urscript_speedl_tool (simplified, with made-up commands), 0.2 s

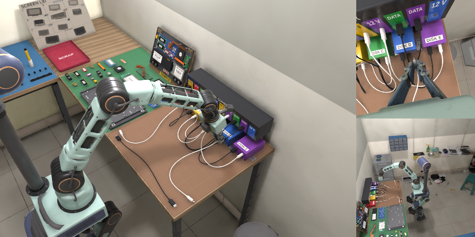R 167 992 913, 26 94 22, 64 1 -77, 10. Base. Camera 1082, -1 69 72, 100 1 0

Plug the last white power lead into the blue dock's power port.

speedl(in_tool([0.014, -0.021, 0.148, -0.05, 0.01, 0.17]), a=5)
rq_move(255)
set_base([0.000, 0.000, 0.00])
